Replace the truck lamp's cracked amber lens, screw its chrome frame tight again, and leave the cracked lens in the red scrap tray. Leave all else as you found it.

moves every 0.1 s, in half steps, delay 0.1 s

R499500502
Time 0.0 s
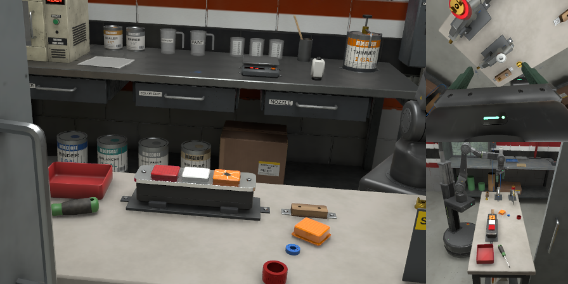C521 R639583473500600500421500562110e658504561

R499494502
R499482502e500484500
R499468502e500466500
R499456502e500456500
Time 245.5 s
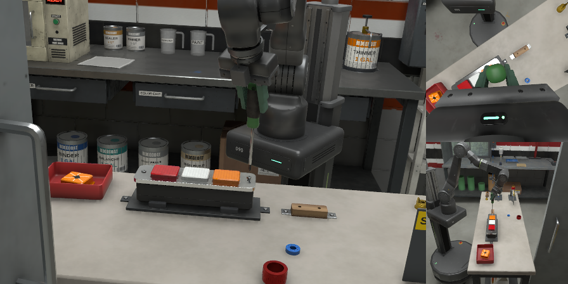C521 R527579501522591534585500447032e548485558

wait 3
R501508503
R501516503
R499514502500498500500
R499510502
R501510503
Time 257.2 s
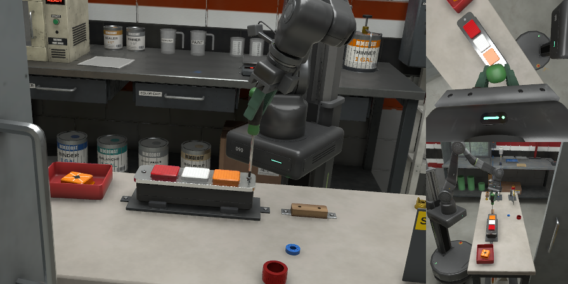C521 R526582501467592523557500582032e559481565

R500496500500426500500
R497498501501408498500
R499498502501396498500
R500498500498392499500
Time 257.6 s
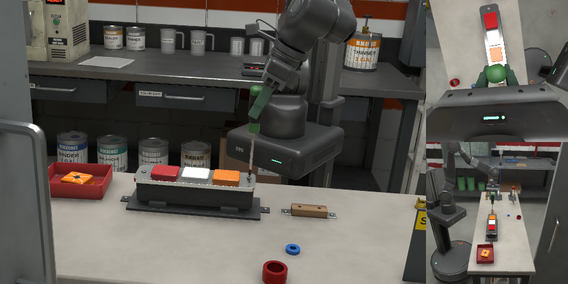C521 R526581500460592503507499600032e560478575

R501498498498392499500
R500498500500398500500
R502498501500408500500
R503498499500418500500
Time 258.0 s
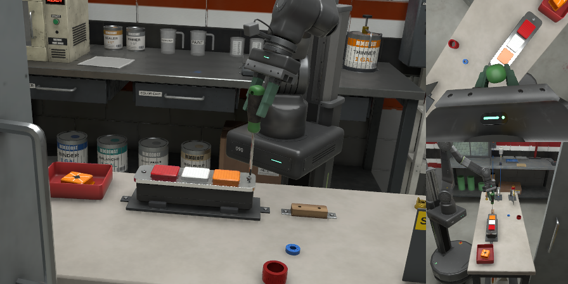C521 R526581500471592473433500574032e558475589

R502498501502422501500
R500498500501424503500
R502500501499426502500
R502500501500424500500
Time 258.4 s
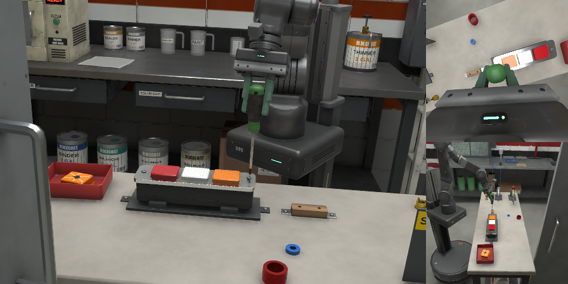C521 R527581500491592461403500523032e557474594

R502500501500420500500
R502500501500416500500
R503498503502408501500
R503498503502396501500
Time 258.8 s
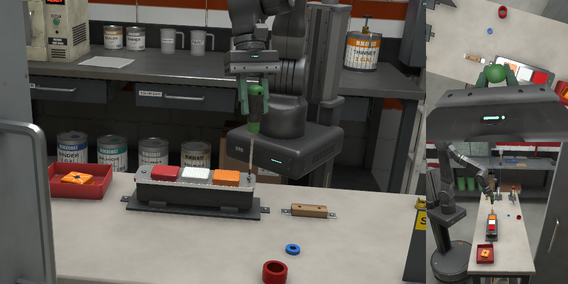C521 R527581500514592462407500464032e554475590

R501500503500390500500
R501500503498388499500
R501500504498386499500
R500500506500388500500
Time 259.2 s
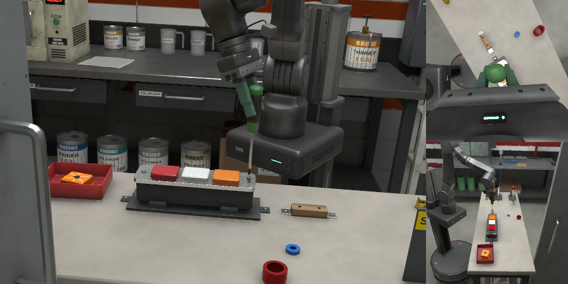C521 R528581500537592485462500408032e548478577

R501500504500388500500
R501498504500388500500
R501498504500400500500
R501498504498416499500
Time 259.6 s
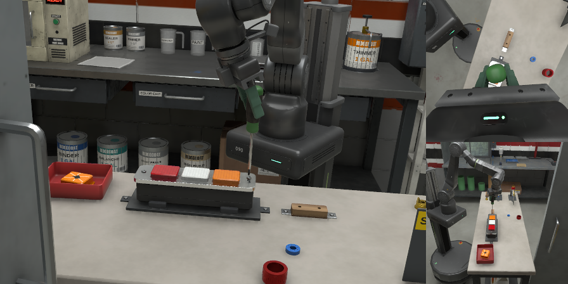C521 R527581501536592518545500410032e545483562

R499500504498436499500
R499502504500456500500
R499504504500474500500
R501504504
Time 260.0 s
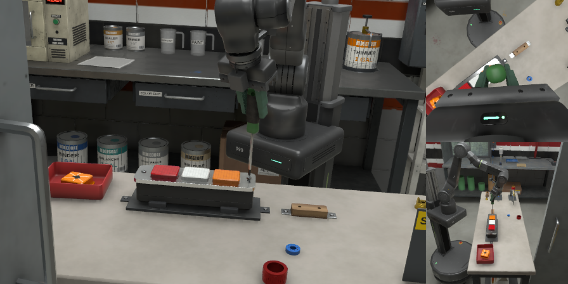C521 R527581501523592533582500443032e547485557

R501506504
R499508502
R499508502
hold
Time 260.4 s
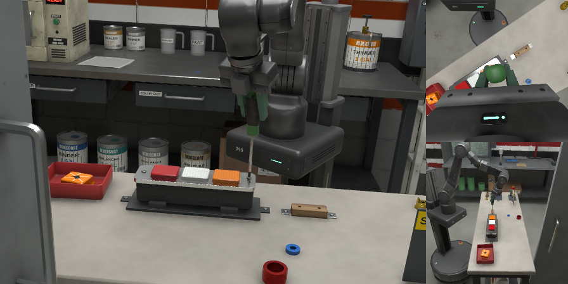C521 R527583501521592534585500447032e548485556

hold
R501504503500522500500
R502504501500546500500
R502504501500568500500
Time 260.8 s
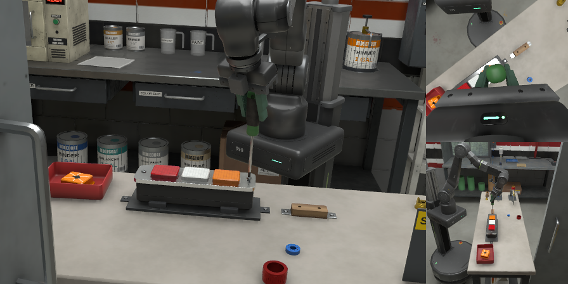C521 R527583501525591532578500438032e547485556

R502504501499586502500
R502506501499598502500
R500506500499606502500
R501506498500610500500
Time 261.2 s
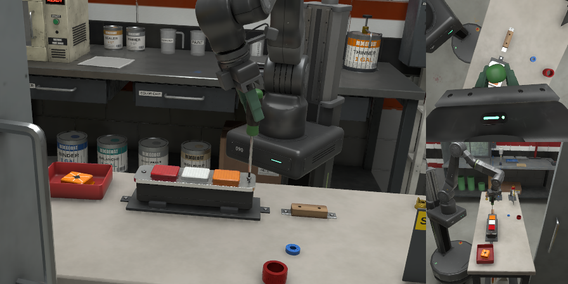C521 R527583501539592509525499403032e545483563

R501506498502610501500
R501506498502610501500
R498506499502610501500
R498506499502608501500
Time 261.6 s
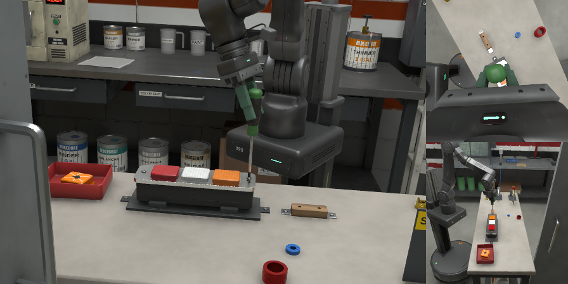C521 R527583500534591477446499416032e548478577

R498506499503604499500
R498506499503596499500
R497506501503586499500
R497506501503578499500
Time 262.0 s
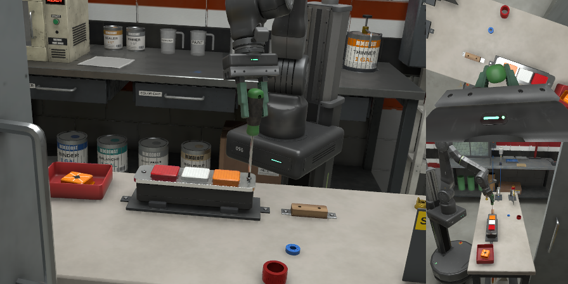C521 R527583500509591460403499475032e554475589

R497506501503576499500
R497506501503574499500
R497506503503574499500
R497506503501576498500
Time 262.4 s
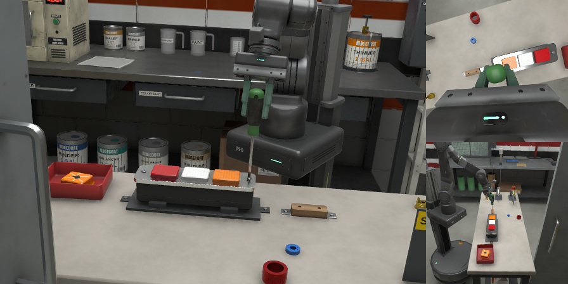C521 R527583500487591461405499531032e557474593

R499504504501578498500
R499506504503584499500
R499506504501596498500
R498506506501604498500
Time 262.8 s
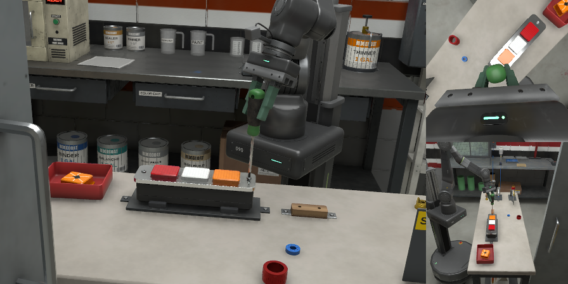C521 R526583500467591476440499580032e558475588

R498506506501608498500
R498506506499608497500
R500504506498602499500
R503504505498588499500
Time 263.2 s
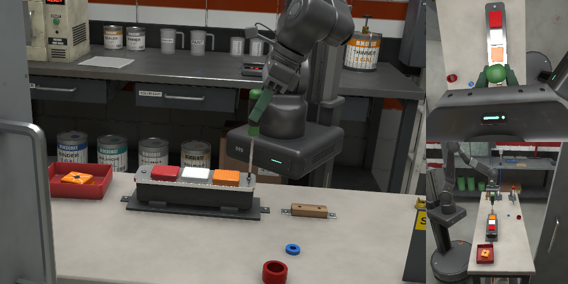C521 R526583500460592506515500599032e560478574

R501506504500572500500
R501502504498550499500
R501494504498526499500
R501488503498500499500
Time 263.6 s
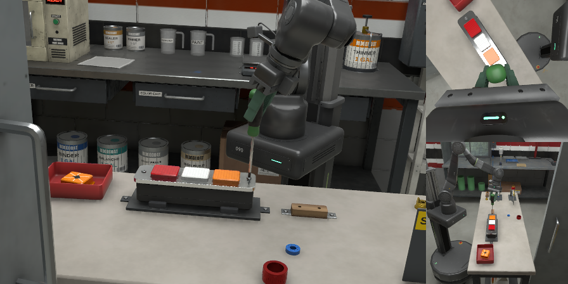C521 R526583501467591523557500582032e559481564

R499488502501472498500
R497492501500448500500
R497496501500426500500
R500498500498408499500
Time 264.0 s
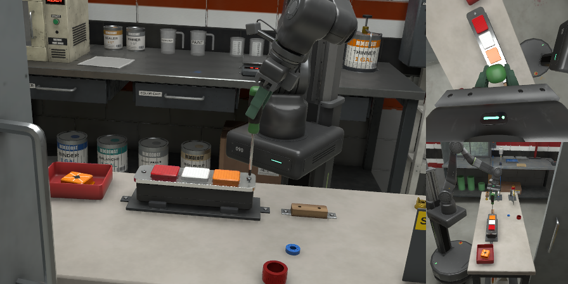C521 R526581500462592514533500594032e559480568

R500498500498396499500
R500498500500392500500
R500498500500392500500
R502498501500398500500
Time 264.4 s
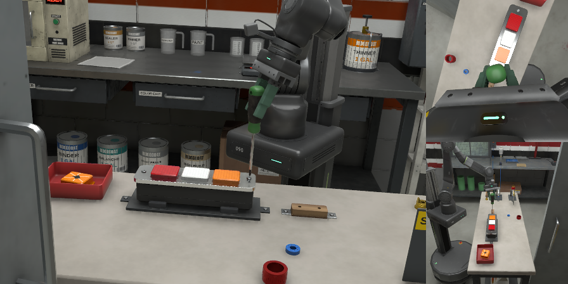C521 R526581500464592483457500590032e559476583

R502498501500408500500
R501498498500418500500
R500500500502422501500
R502498501502424501500
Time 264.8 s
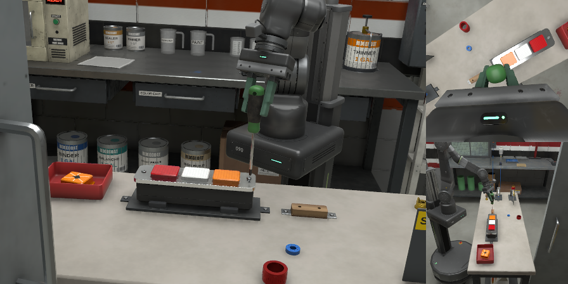C521 R527581500483592464410500543032e557474593

R502498501500426500500
R502498501500424500500
R502500501499420502500
R502500501499416502500
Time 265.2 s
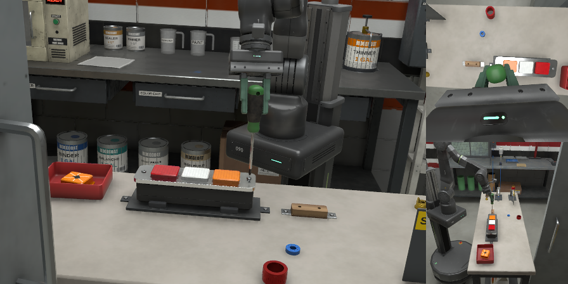C521 R527581500505592460401500487032e556474593

R503500503500408500500
R503500503500396500500
R501498503500390500500
R501500503500388500500
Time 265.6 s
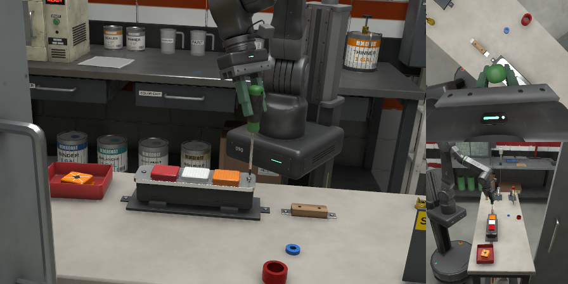C521 R527581500530592474435500424032e551476584

R501500504500386500500
R501500504500388500500
R500498506500388500500
R500498506500388500500
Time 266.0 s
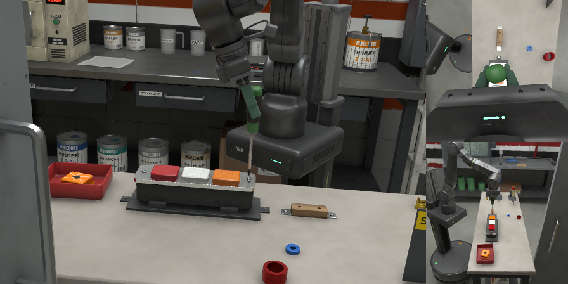C521 R527581500540592506514500401032e545480569

R501500504498400499500
R501500504498416499500
R499498504500436500500
R499500504500456500500
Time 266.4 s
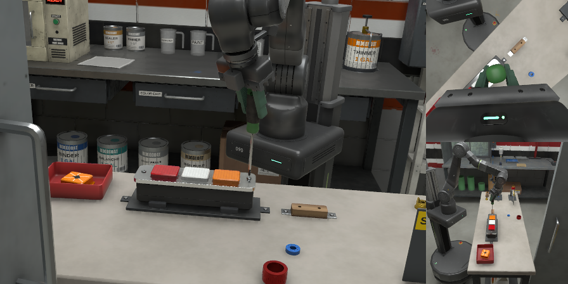C521 R527581501527592530575500434032e546484559

R499504504500474500500
R501506503
R499508502
R499508504
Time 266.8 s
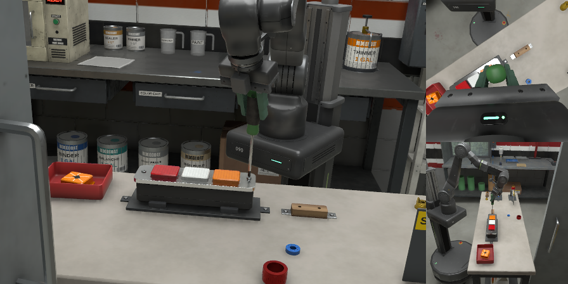C521 R527583501521591534585500447032e548485556

R499506504
hold
hold
R501504503499522502500
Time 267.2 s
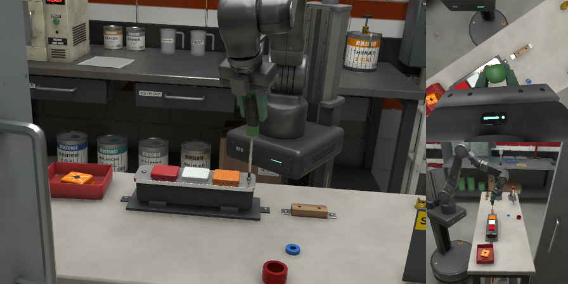C521 R527583501522591534585500447032e547485556

R502504501499546502500
R502506501500568500500
R500506500500586500500
R502506501499598502500
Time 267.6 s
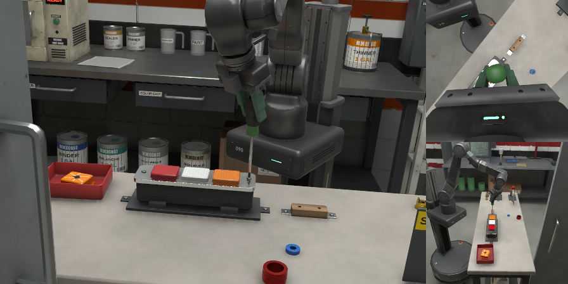C521 R527583501533591524559500419032e546485558

R502506501499606502500
R503506499499610502500
R501506498502610501500
R499506497502610501500
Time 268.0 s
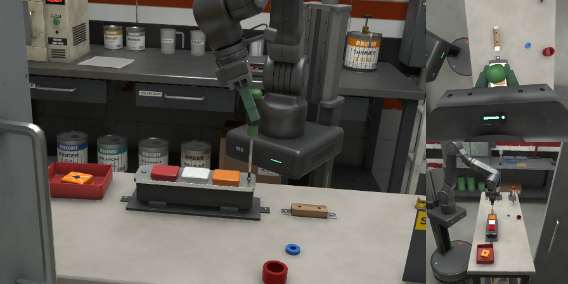C521 R528583500540591492484499401032e545480570

R498506499502610501500
R498506499502608501500
R498506499502604501500
R498506499503596499500
